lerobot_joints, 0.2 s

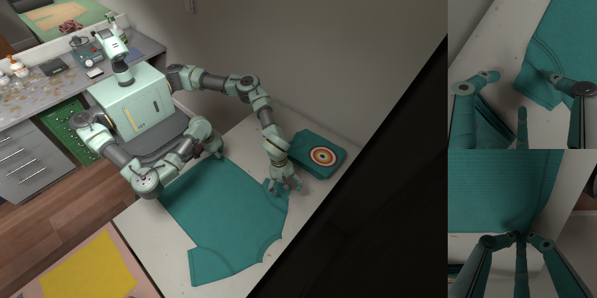R joints 83 -1 -85 106 -129 94 108, 361 170 35, 0 32 -95, -87 47 16, 0, tips 0 -12 146, 3 3 148, -6 1 149. L joints 99 23 -107 60 -116 88 -88, 696 226 62, 26 10 -96, -15 -98 -15, 85, tips 0 51 147, 44 -25 147, -44 -25 146. Torso joints 248. Base. Camera 896 -237 901, -48 39 -78, 69 72 -6
{"right_j1.pos": 82.8, "right_j2.pos": -0.9, "right_j3.pos": -84.9, "right_j4.pos": 105.7, "right_j5.pos": -129.4, "right_j6.pos": 94.3, "right_j7.pos": 107.8, "right_grip.pos": 0, "right_thumb_x.pos": 0.0, "right_thumb_y.pos": -11.5, "right_thumb_z.pos": 146.3, "right_index_x.pos": 3.5, "right_index_y.pos": 3.3, "right_index_z.pos": 148.4, "right_middle_x.pos": -5.7, "right_middle_y.pos": 0.8, "right_middle_z.pos": 148.7, "left_j1.pos": 99.2, "left_j2.pos": 23.1, "left_j3.pos": -107.0, "left_j4.pos": 59.8, "left_j5.pos": -115.9, "left_j6.pos": 87.8, "left_j7.pos": -88.1, "left_grip.pos": 60, "left_thumb_x.pos": 0.0, "left_thumb_y.pos": 50.9, "left_thumb_z.pos": 146.6, "left_index_x.pos": 43.7, "left_index_y.pos": -25.3, "left_index_z.pos": 146.6, "left_middle_x.pos": -44.0, "left_middle_y.pos": -25.3, "left_middle_z.pos": 146.4, "t1.pos": 247.8, "forward.pos": 0.0, "left.pos": 0.0, "turn_left.pos": 0.0}

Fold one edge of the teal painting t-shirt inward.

{"right_j1.pos": 82.8, "right_j2.pos": -0.8, "right_j3.pos": -84.9, "right_j4.pos": 105.7, "right_j5.pos": -129.4, "right_j6.pos": 94.2, "right_j7.pos": 107.8, "right_grip.pos": 36, "right_thumb_x.pos": 0.0, "right_thumb_y.pos": 18.5, "right_thumb_z.pos": 124.6, "right_index_x.pos": -35.6, "right_index_y.pos": -20.4, "right_index_z.pos": 106.0, "right_middle_x.pos": 35.8, "right_middle_y.pos": -20.6, "right_middle_z.pos": 105.4, "left_j1.pos": 98.6, "left_j2.pos": 22.9, "left_j3.pos": -106.2, "left_j4.pos": 58.1, "left_j5.pos": -114.0, "left_j6.pos": 85.8, "left_j7.pos": -96.8, "left_grip.pos": 61, "left_thumb_x.pos": 0.0, "left_thumb_y.pos": 51.1, "left_thumb_z.pos": 146.6, "left_index_x.pos": 44.1, "left_index_y.pos": -25.1, "left_index_z.pos": 146.6, "left_middle_x.pos": -44.6, "left_middle_y.pos": -25.8, "left_middle_z.pos": 146.1, "t1.pos": 247.8, "forward.pos": 0.0, "left.pos": 0.0, "turn_left.pos": 0.0}
